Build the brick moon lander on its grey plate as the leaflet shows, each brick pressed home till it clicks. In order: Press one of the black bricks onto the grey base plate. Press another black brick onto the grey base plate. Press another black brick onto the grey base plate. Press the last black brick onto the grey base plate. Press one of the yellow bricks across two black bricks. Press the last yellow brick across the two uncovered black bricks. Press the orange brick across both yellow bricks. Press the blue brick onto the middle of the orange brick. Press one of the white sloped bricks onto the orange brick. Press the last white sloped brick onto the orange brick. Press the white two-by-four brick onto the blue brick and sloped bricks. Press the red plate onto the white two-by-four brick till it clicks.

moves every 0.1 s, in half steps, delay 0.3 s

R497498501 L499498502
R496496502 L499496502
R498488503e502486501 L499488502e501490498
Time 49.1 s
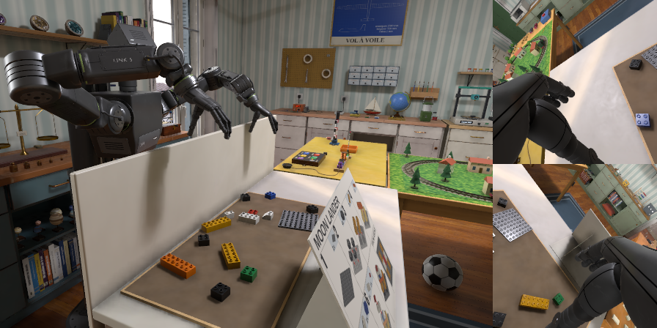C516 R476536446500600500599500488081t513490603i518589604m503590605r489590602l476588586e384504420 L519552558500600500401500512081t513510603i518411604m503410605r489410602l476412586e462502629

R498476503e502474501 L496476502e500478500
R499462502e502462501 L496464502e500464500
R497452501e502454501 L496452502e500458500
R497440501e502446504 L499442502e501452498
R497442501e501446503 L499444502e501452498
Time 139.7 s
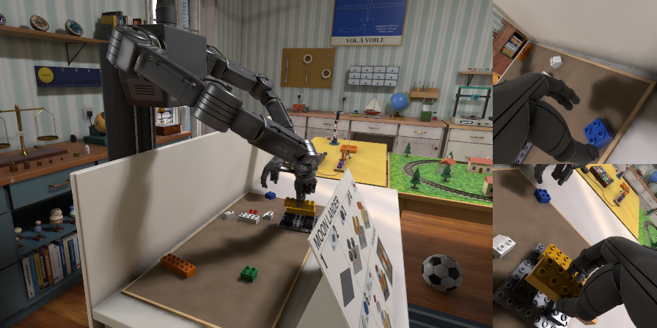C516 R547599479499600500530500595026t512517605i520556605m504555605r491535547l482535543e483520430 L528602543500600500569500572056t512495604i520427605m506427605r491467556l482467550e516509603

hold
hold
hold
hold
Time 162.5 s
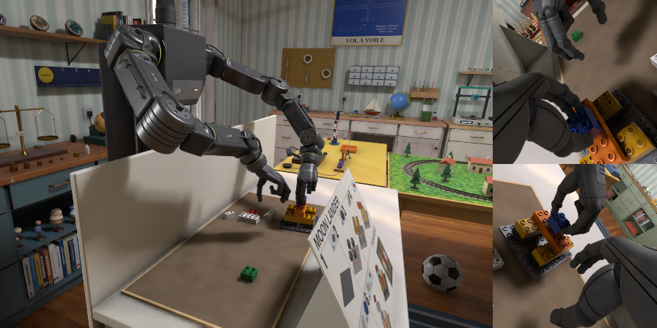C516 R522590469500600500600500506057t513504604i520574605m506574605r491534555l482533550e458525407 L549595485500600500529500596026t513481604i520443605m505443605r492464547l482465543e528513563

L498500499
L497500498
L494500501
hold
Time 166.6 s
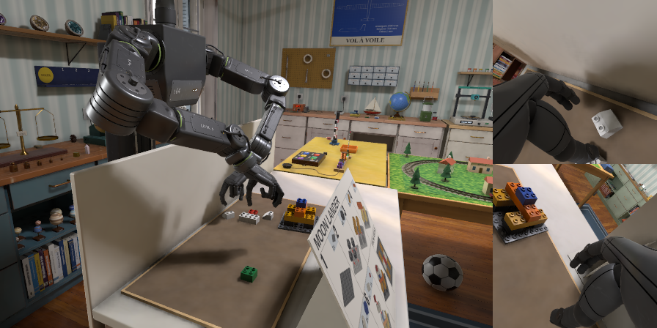C516 R514583445500600500600500506057t513504604i520574605m506574605r491534555l482533550e441513392 L490602494500600500580500560056t512495604i520427606m506426605r492466556l482467550e529512560

hold
L496510502t500497500i500501500m500503500
L493522500500502500500t500495500i500504500m500505500
L493532500t500495500m500505500
L493536500t500495500i500504500m500505500
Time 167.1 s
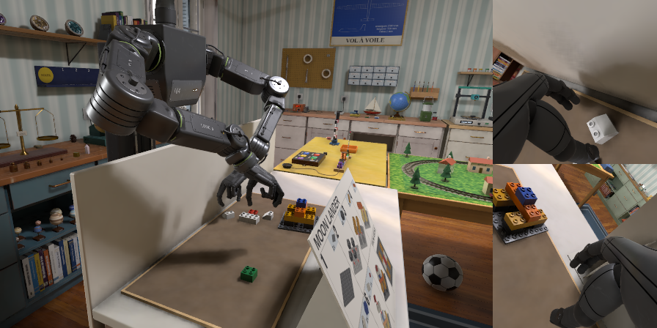C516 R514583445500600500600500506057t513504604i520574605m506574605r491534555l482533550e441513392 L489603494500600500580500560056t512495604i520427606m506426605r492466556l482467550e529513560

L493534503t500496500i500504500m500505500
L493530503t500496500i500504500m500505500
L496528502t500496500i500505500m500505500
L499524502t500496500i500505500m500505500
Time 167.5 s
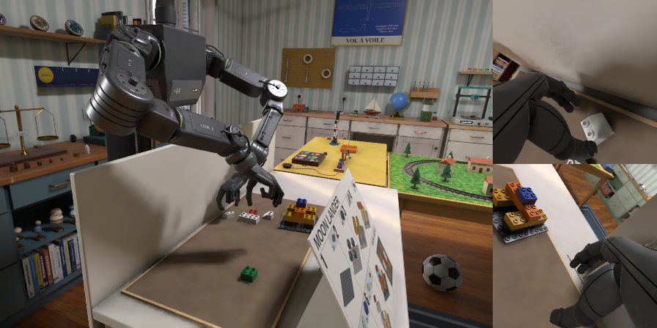C516 R514583445500600500600500506057t513504604i520574605m506574605r491534555l482533550e441513392 L488608494500600500580500560045t513489605i520431606m505433605r492466556l482467550e526518559

L499516502t500496500i500506500m500505500
Lt500496500i500506500m500505500
Lt500496500i500506500m500505500
Lt500501500i500506500m499500500
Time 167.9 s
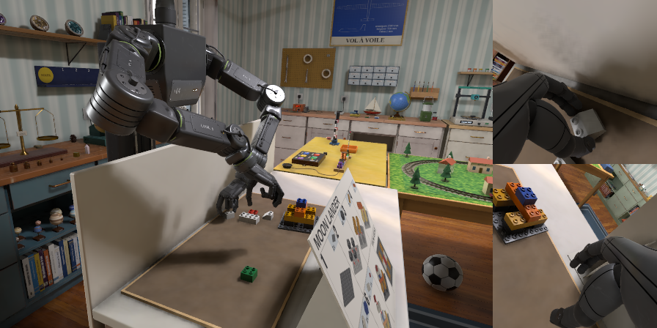C516 R514583445500600500600500506057t513504604i520574605m506574605r491534555l482533550e441513392 L488614494500600500580500560033t513484605i520438606m505440605r492466556l482467550e524521559

Lt500495499i500503499m500503499
L499500502t501483496i499507498m500507497r500500498l501500499
Lt503472491i499511496m500512495l501500498
Lt503471490i498513496m499513495r500500497
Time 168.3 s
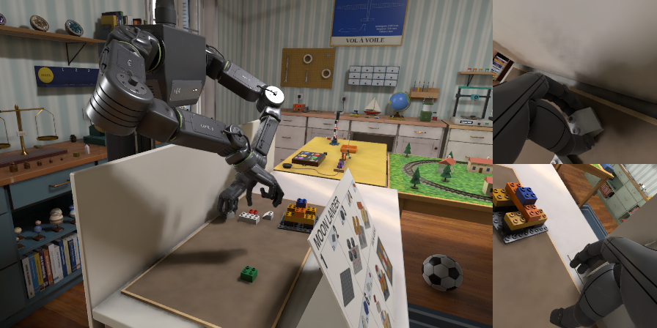C516 R514583445500600500600500506057t513504604i520574605m506574605r491534555l482533550e441513392 L488614494500600500580500560030t513484605i520443606m505442606r492466556l482467550e524522559

Li498515496m499514495l500500498
Lr500500498l500500498
Li499515495r500500498
L499498502r500500498l501499498
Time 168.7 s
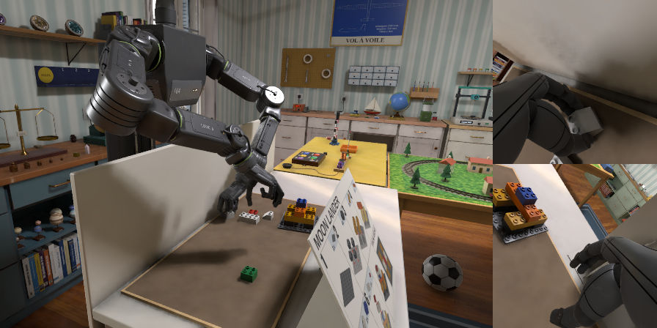C516 R514583445500600500600500506057t513504604i520574605m506574605r491534555l482533550e441513392 L488614494500600500580500560026t513481604i519443605m505443605r492466553l482467548e524522559

L502484501
L506462499t503472490r499500498l500500498e515470498
L512430496500498500500e527444503
L519404493500494500500r500500498l500500498
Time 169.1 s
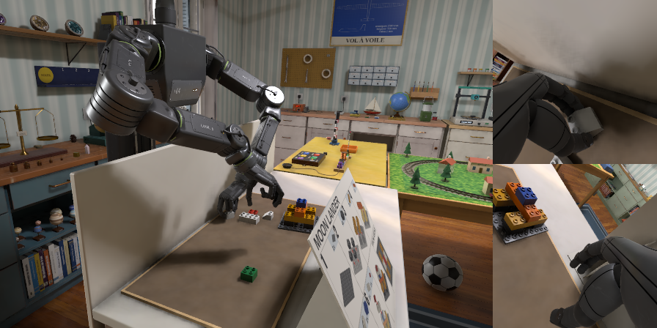C516 R514583445500600500600500506057t513504604i520574605m506574605r491534555l482533550e441513392 L488613494500600500580500560026t513481604i520443605m505443605r492466550l483466545e525521559

L530392491500482500500
L538394489500470500500
L544410488500462500500r500499499l500499500
L544428488500458500500e510450533
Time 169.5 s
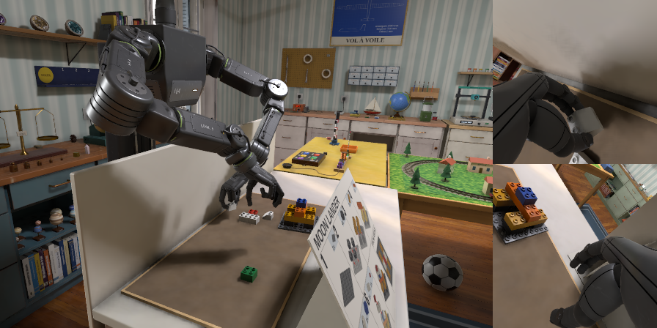C516 R514583445500600500600500506057t513504604i520574605m506574605r491534555l482533550e441513392 L491601493500600500579500562026t513481604i520443605m505443605r492466549l482466543e530509560

L544448488499454502500e504470531
L543460489499454502500
L540470490500454500500
L539476491500454500500r499499499
